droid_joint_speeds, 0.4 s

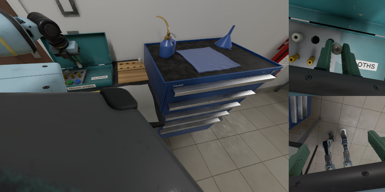R joints 155 20 -84 73 -63 115 -120, 499 -117 346, 1 0 -100, 0 -100 0, 110. L joints 106 138 -76 113 86 -72 43, 162 721 101, 18 35 -92, 90 -43 1, 19. Torso joints 356. Base. Head 54 49. Camera 177 64 394, 38 54 -75, 81 -58 0

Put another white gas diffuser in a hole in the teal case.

[0.00, 0.00, 0.00, 0.00, 0.00, 0.00, 0.00, 0.00, 0.05, 0.15, -0.09, -0.16, 0.08, 0.06, -0.32, 0.87, 0.000, 0.000, 0.000, 0.000, 0.00, 0.00]
